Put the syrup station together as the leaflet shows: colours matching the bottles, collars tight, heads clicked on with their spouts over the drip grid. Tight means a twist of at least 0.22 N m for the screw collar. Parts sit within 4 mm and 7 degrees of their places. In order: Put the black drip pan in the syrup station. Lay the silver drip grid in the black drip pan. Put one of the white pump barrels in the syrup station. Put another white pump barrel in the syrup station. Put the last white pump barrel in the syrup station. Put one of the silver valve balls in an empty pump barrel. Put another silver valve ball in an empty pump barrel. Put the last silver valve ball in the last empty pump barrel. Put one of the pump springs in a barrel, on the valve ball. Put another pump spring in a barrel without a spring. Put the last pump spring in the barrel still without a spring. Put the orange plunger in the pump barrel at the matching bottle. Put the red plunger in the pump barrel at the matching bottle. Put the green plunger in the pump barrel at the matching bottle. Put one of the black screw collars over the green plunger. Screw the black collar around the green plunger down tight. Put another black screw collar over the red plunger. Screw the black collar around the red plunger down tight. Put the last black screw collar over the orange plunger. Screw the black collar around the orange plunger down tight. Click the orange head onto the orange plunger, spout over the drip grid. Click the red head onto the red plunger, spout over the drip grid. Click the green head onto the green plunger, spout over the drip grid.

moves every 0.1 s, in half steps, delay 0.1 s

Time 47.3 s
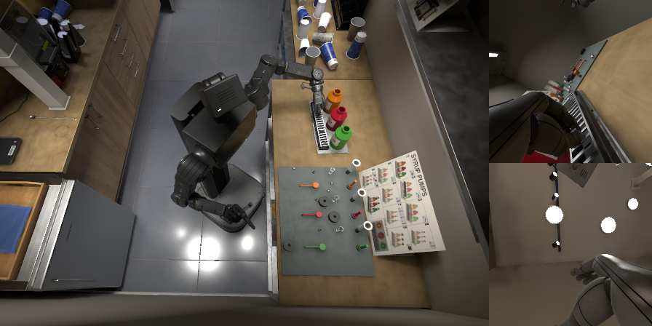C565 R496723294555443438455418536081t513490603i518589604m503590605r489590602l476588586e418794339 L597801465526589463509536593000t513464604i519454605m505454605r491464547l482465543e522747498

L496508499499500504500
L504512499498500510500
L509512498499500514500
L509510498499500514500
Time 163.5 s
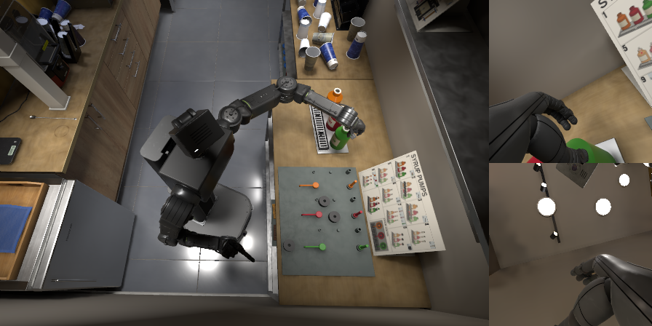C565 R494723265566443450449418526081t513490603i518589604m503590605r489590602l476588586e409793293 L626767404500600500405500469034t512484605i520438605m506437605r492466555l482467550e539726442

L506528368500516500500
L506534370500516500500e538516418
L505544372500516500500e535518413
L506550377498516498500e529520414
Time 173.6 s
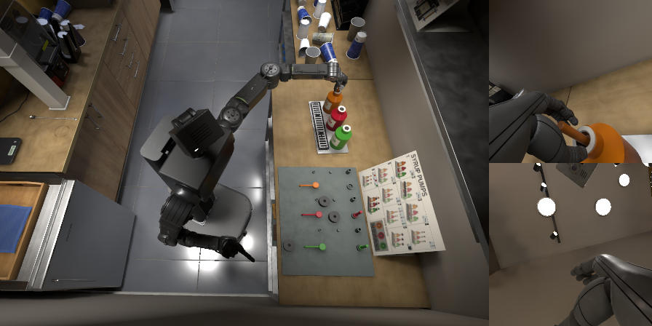C565 R494723265566443450449418526081t513490603i518589604m503590605r489590602l476588586e409793293 L619768480505600501419505441031t513482605i520439605m505438605r492466551l482467546e522723460

L496416472500506500500r500500502l501500501
L496430436500514500500l500500501
L492460402500520500500r500500502l500500501
L492486377500526500500r500500501l500500501
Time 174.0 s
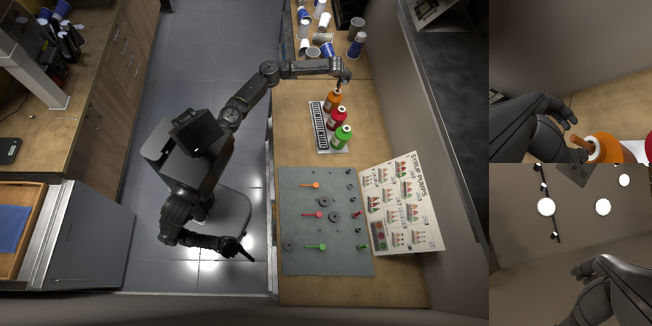C565 R494723265566443450449418526081t513490603i518589604m503590605r489590602l476588586e409793293 L619756474505600501417505445033t513483605i520438605m505437605r492466554l482467548e521722460

L490500367500528502500
L490508365500528502500r500501501l501500501
L490514367500528502500
Re500502500 L490520367500528502500e517500487
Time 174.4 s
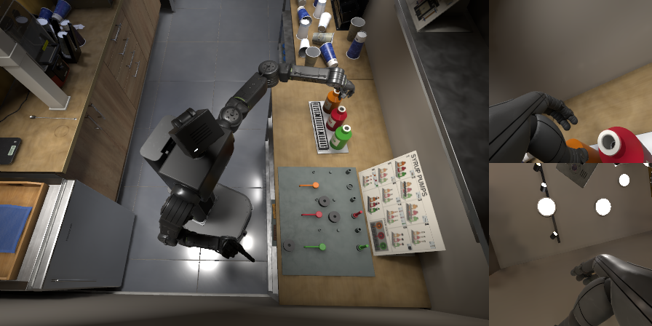C565 R494723265566443450449418526081t513490603i518589604m503590605r489590602l476588586e409793293 L618755452505600501409505459033t513483605i520438605m505437605r492466555l482467549e521722461

L490524367499528504500l500501501
L490526367500528502500
L489528369498528502500
L491528371498530502500
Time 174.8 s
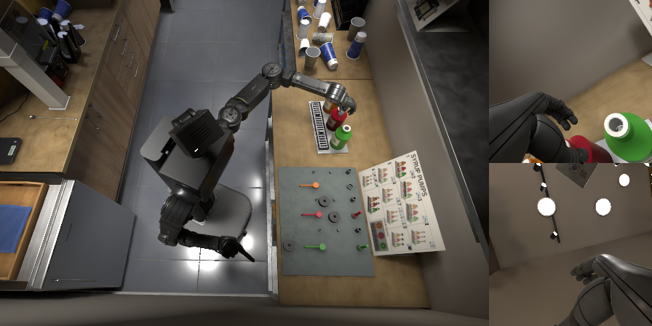C565 R494723265566443450449418526081t513490603i518589604m503590605r489590602l476588586e409793293 L617760429504600501403504474033t513483605i520438605m505437605r492466556l482467550e524722458

L491528371497528503500
L491526371500528502500
L489526369500528502500
L489528371500528502500
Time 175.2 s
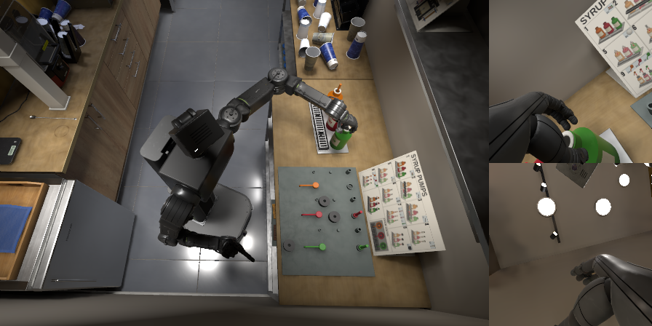C565 R494723265566443450449418526081t513490603i518589604m503590605r489590602l476588586e409793293 L616765407503600500400503491033t513483605i520438605m505437605r492466556l482468550e530724453

L489528371500528502500
L491530371500528502500e546514440
L491532371500528502500
L491534373500528500500
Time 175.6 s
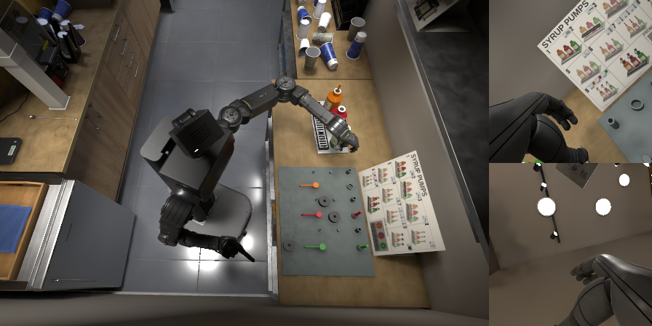C565 R494723265566443450449418526081t513490603i518589604m503590605r489590602l476588586e409793293 L615770385501600500400501508033t513483605i520438605m505437605r492466556l482468550e538728444

L491534373500528500500
L490536377500526500500
L490534383500526502500
L492530406498520502500
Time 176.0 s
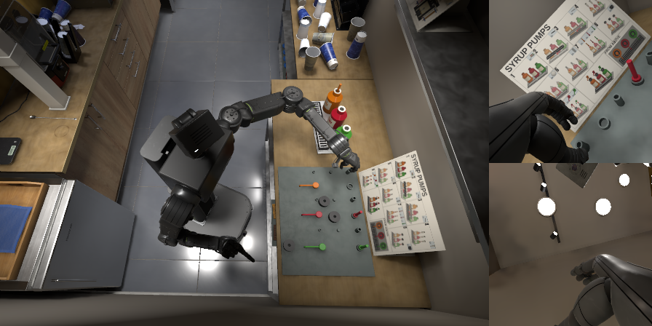C565 R494723265566443450449418526081t513490603i518589604m503590605r489590602l476588586e409793293 L614776363500600500403500524033t513483605i520438605m505437605r492466556l482468550e545731432

L492520431498516500500
L495510464
L497502485e504496489
hold
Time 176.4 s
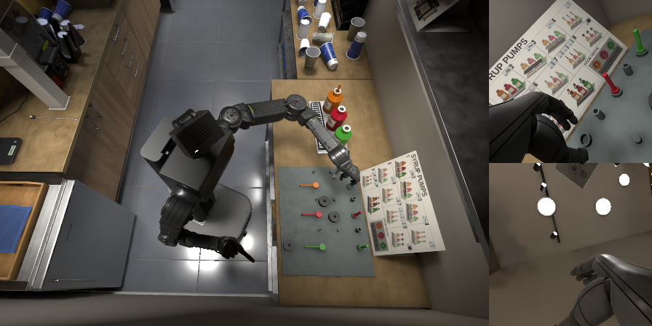C565 R494723264566443450449418526081t513490603i518589604m503590605r489590602l476588586e409793293 L613780352500600500405500532033t513483605i520438605m505437605r492466556l482468550e549734423

L498498500500500500500
hold
B501500499
B507504489
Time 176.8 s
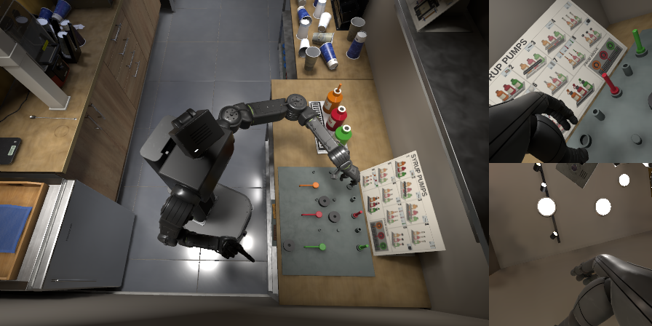C565 R494723264566443450449418526081t513490603i518589604m503590605r489590602l476588586e408793293 L613780351500600500405500532033t513483605i520438605m505437605r492466556l482468550e549733423

B518510472
B529515455
B536517446
B535517447
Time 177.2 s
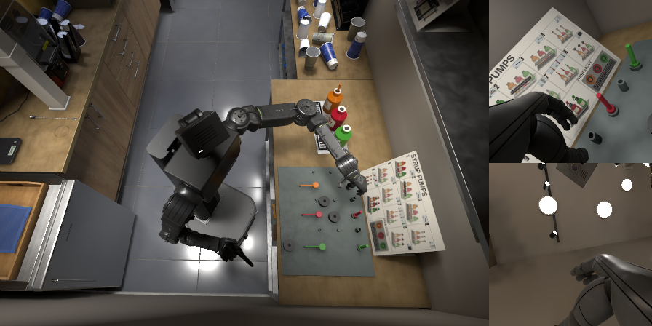C565 R494723260561443445451418531081t513490603i518589604m503590605r489590602l476588586e412793296 L621780336500600500409500541033t513483605i520438605m505437605r492466556l482468550e561733415

B527514458
B515508477
hold
hold
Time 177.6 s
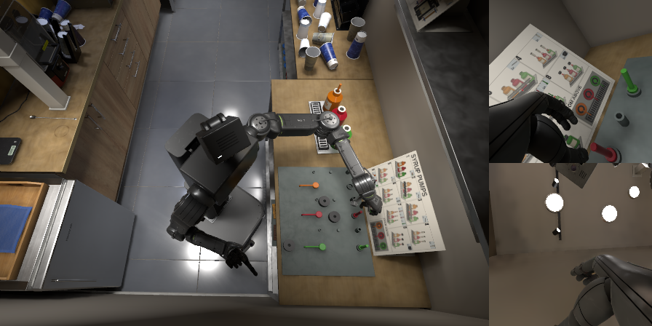C565 R497723255555444439455418535081t513490603i518589604m503590605r489590602l476588586e417793300 L630781318499600500413499550033t513483605i520438605m505437605r492466556l482468550e579733401

hold
hold
hold
hold
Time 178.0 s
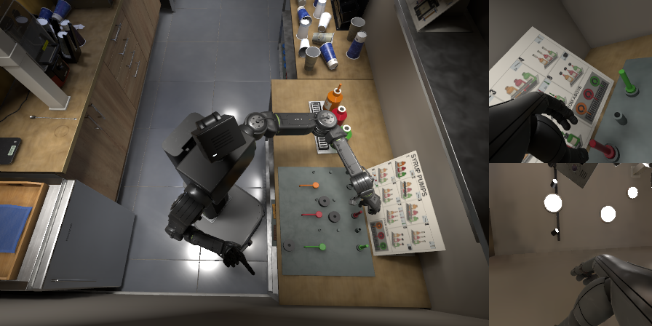C565 R495723255555443439455418535081t513490603i518589604m503590605r489590602l476588586e417793300 L629780318500600500413500550033t513483605i520438605m505437605r492466556l482468550e579733400

hold
hold
hold
hold
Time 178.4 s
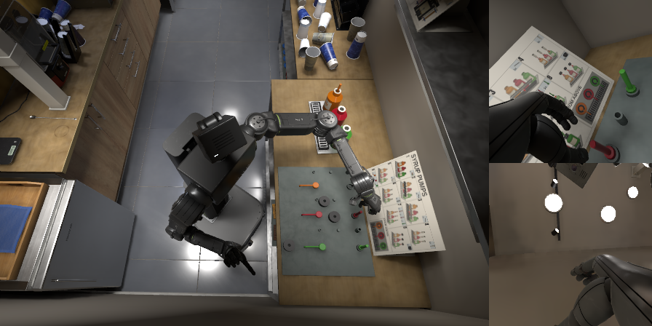C565 R495723256555443439455418535081t513490603i518589604m503590605r489590602l476588586e417793300 L629780318500600500413500550033t513483605i520438605m505437605r492466556l482468550e579733400

L498514498
L497526497
L497536497498502500500
L497534497
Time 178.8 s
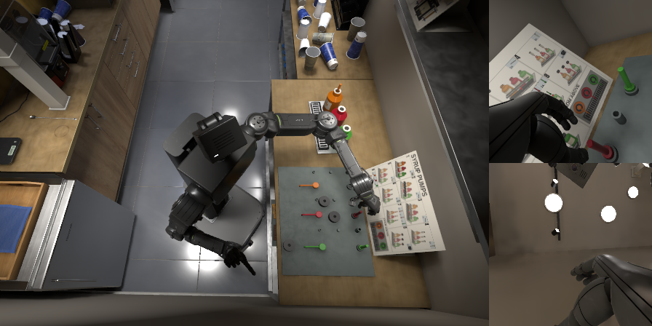C565 R496723255555443439455418535081t513490603i518589604m503590605r489590602l476588586e417793300 L629783318500600500413500550033t513483605i520438605m505437605r492466556l482468550e579734400

L498526500
hold
hold
hold
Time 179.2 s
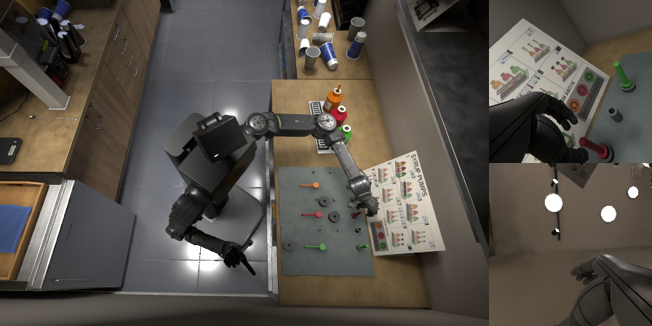C565 R496723255555443439455418535081t513490603i518589604m503590605r489590602l476588586e417793300 L629787318500600499414500550033t513483605i520438605m505437605r492466556l482468550e579736400

hold
L498524502t500494500i500506500m500505500
L496552501
L496570501502498500500t500494500i500506500m500505500
L496566501t500495500i500506500m500505500
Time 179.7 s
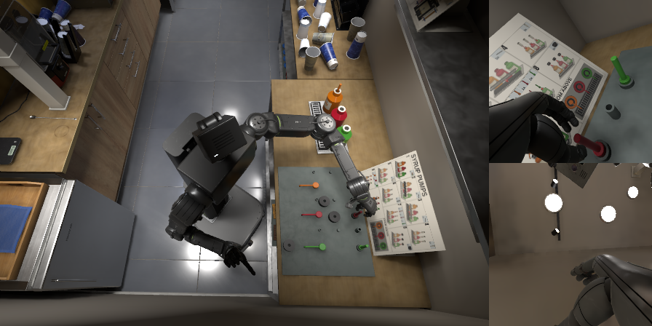C565 R496723255555443439455418535081t513490603i518589604m503590605r489590602l476588586e417793300 L629794318500600499413500550022t513478605i520444605m505442605r492466556l482468550e578739399

L498548502t500495500i500506500m500505500
L498530502500500498500t500495500i499506500m500505500
L498514502t500495500i499506500m500505500
Lt500495500i500506500m500505500
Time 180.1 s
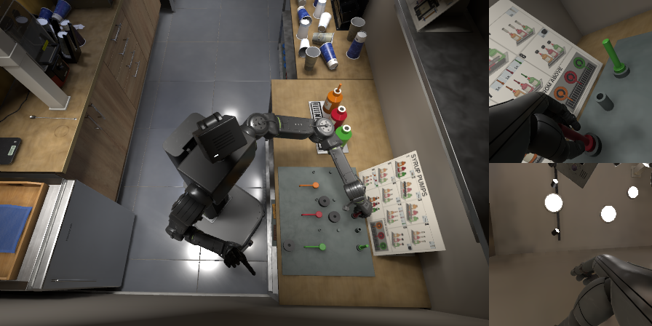C565 R496723255555443439455418535081t513490603i518589604m503590605r489590602l476588586e417793300 L629801318500600500413500550012t513473605i520450606m505447605r492466556l482468550e578742398

Lt500495500i500506500m500505500
Lt500497500m500505500
Lt500496499i499503499m500502499
Lt501490497i499505498m500503498r500500499l500500499
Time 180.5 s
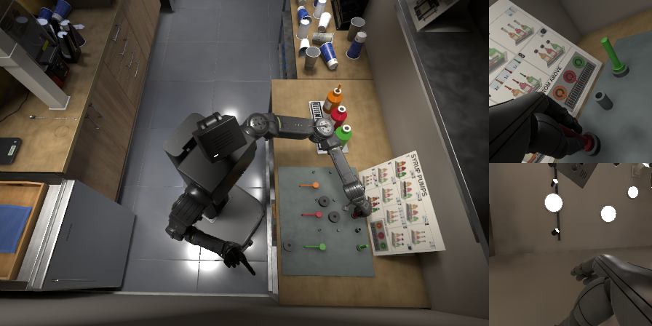C565 R495723255555443439455418535081t513490603i518589604m503590605r489590602l476588586e417793300 L629801318500600500413500550005t513471606i520454606m505452606r492466556l482468550e577743398

Lt501484494i498507497m500505497r500500497l501500498
L498498500t502483493i498508496m500507496
L498490500t502483493i498509496m500508496l501499498
L498482500t502484494m499509496r500500498l501500498
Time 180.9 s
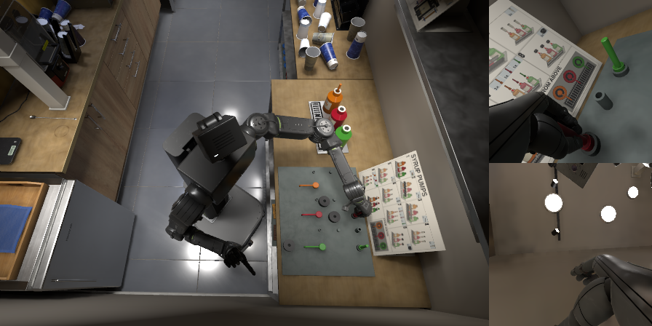C565 R496723255555443439455418535081t513490603i518589604m503590605r489590602l476588586e417793300 L629801318500600500413500550003t513468604i520455605m506451605r492466553l483467548e577743398

L498468502r500500498
L498456502i498507498m499510496r500500498l500500498e505478507
L500452502e505478505
L498458500t501486495i498505499m500511495r500500498l500500498e506476501
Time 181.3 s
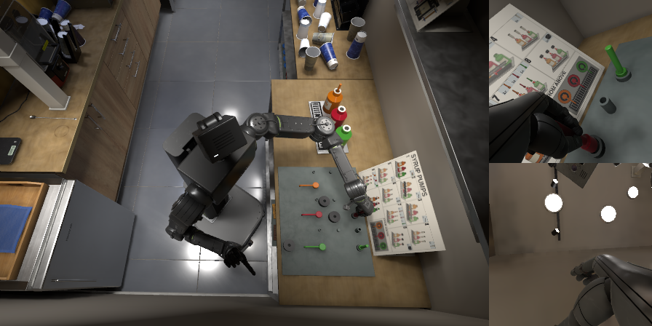C565 R496723255555443439455418535081t513490603i518589604m503590605r489590602l476588586e417793300 L629796318500600500413500550001t513467604i520457605m505450606r492467551l483467546e578741399

L498474500e502490500
Li498505498r500500498l500499498e502492498
hold
hold
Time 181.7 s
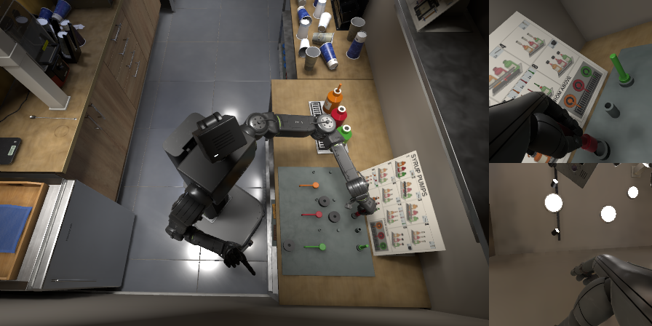C565 R496723255555443439455418535081t513490603i518589604m503590605r489590602l476588586e417793300 L629792318500600500413500550000t512467604i520458605m505450606r492467549l482467544e578738399

Li499503498r500499499l500499499
hold
hold
hold
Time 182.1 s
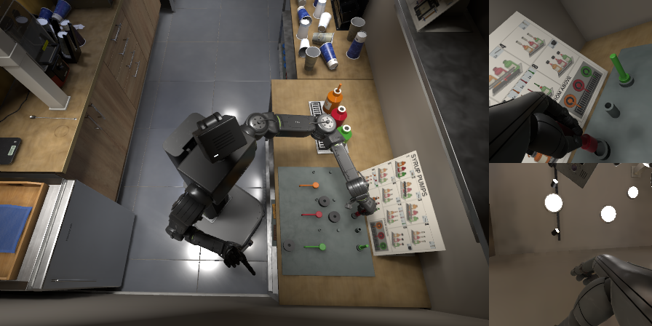C565 R496723255555443439455418535081t513490603i518589604m503590605r489590602l476588586e417793300 L629792318500600500413500550001t512467604i520458605m505450606r492466548l482465543e579738399

Lr499499499
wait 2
L498482508
L498462520500502500500
L497432540500504500500
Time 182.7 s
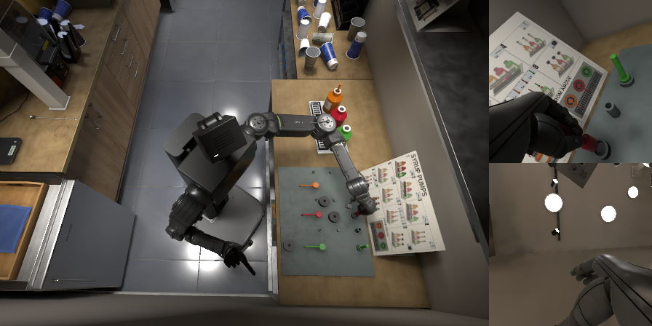C565 R496723255555443439455418535081t513490603i518589604m503590605r489590602l476588586e417793300 L629791318500600500413500550001t513467604i520458605m505450606r491465547l482465543e579737399

L496412558
L496402577500506500500
L493402591500506500500
L492412603500506500500
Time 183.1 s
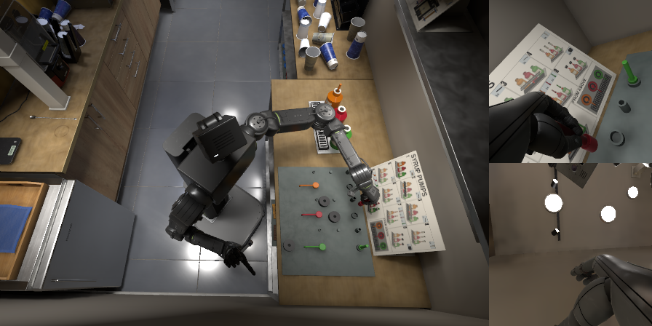C565 R496723255555443439455418535081t513490603i518589604m503590605r489590602l476588586e417793300 L628777329501600500415501552000t513467604i520458605m505450606r491465547l482465543e578732409

L492422611500506500500
L493436619502506500500
L492446623502506502500
L491460629502506502500
